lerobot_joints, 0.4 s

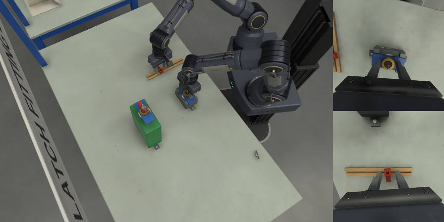R joints -2 57 37 72 -50 76 -71, 551 -29 41, 0 0 -100, 87 49 0, 40. L joints -23 27 -10 103 -18 56 -126, 440 137 69, 0 -1 -100, -50 87 0, 45. Torso joints 492. Base. Camera 611 711 1158, -5 -41 -91, -99 11 1
{"right_j1.pos": -2.0, "right_j2.pos": 57.3, "right_j3.pos": 37.2, "right_j4.pos": 71.6, "right_j5.pos": -50.3, "right_j6.pos": 76.2, "right_j7.pos": -71.4, "right_grip.pos": 37, "left_j1.pos": -23.3, "left_j2.pos": 27.3, "left_j3.pos": -10.3, "left_j4.pos": 103.2, "left_j5.pos": -17.5, "left_j6.pos": 56.0, "left_j7.pos": -125.5, "left_grip.pos": 41, "t1.pos": 492.3, "forward.pos": 0.0, "left.pos": 0.0, "turn_left.pos": 0.0}

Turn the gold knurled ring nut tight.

{"right_j1.pos": -2.0, "right_j2.pos": 57.4, "right_j3.pos": 37.2, "right_j4.pos": 71.7, "right_j5.pos": -50.3, "right_j6.pos": 76.2, "right_j7.pos": -71.4, "right_grip.pos": 37, "left_j1.pos": -32.3, "left_j2.pos": 28.7, "left_j3.pos": -22.0, "left_j4.pos": 103.2, "left_j5.pos": -11.1, "left_j6.pos": 54.7, "left_j7.pos": -74.8, "left_grip.pos": 41, "t1.pos": 492.6, "forward.pos": 0.0, "left.pos": 0.0, "turn_left.pos": 0.0}
